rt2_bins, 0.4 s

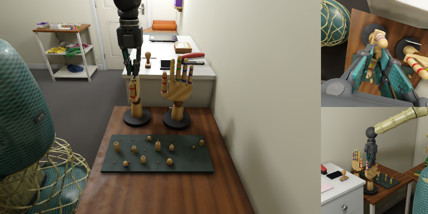R 580 79 250, 1 0 -100, 100 -4 1, 16. Base. Camera 674 -525 506, 2 81 -58, 100 -1 2

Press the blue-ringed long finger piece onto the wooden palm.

0 129 128 120 128 128 128 255 128 128 128
